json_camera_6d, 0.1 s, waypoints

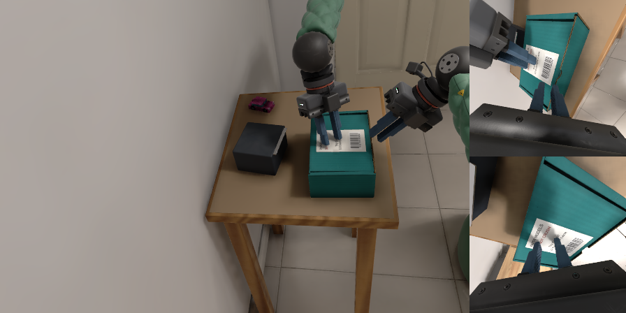R 233 -47 921, 29 88 37, 89 -40 24, 26. L 325 -52 863, -50 54 68, 85 44 28, 14. Camera 755, -20 -69 -69
{"right": {"position": [0.233, -0.047, 0.921], "rotation": [-0.359, -0.260, 0.896, 0.886, -0.397, 0.240], "gripper": 0.026}, "left": {"position": [0.325, -0.052, 0.863], "rotation": [0.153, -0.721, 0.676, 0.855, 0.440, 0.275], "gripper": 0.014}}

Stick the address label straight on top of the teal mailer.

{"right": {"position": [0.257, -0.057, 0.905], "rotation": [-0.353, -0.264, 0.898, 0.884, -0.408, 0.228], "gripper": 0.026}, "left": {"position": [0.332, -0.045, 0.839], "rotation": [0.164, -0.722, 0.672, 0.855, 0.445, 0.268], "gripper": 0.014}}
